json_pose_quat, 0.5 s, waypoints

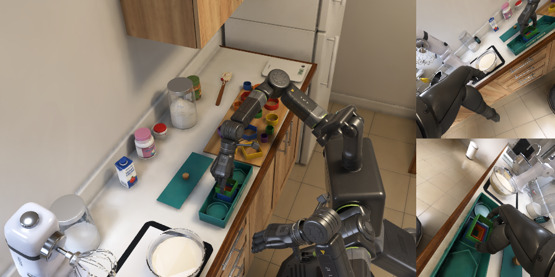R 483 -33 73, 0 0 -100, 35 94 0, 41, tips 16 9 125, 15 85 125, 6 45 63, -10 42 56, -22 41 51. L 303 374 283, 0 0 -100, -94 34 0, 96, tips 15 12 123, 21 -106 124, 4 -106 125, -13 -107 122, -28 -104 102. Base. Camera 371 1023 1331, 11 -72 -69, -99 -10 -6
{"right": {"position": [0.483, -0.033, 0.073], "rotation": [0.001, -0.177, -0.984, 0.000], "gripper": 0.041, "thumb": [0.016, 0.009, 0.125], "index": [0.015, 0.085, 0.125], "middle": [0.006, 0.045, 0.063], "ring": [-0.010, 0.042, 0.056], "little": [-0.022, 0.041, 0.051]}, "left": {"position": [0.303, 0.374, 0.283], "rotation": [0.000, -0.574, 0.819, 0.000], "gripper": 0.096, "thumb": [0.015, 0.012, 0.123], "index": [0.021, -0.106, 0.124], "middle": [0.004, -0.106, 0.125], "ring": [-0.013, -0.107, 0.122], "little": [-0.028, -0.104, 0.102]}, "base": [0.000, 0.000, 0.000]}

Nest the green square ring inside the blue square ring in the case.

{"right": {"position": [0.482, -0.033, 0.059], "gripper": 0.025, "thumb": [0.017, 0.024, 0.123], "index": [0.016, 0.071, 0.125], "little": [-0.021, 0.041, 0.052]}, "left": {"rotation": [0.001, -0.574, 0.819, 0.000]}}
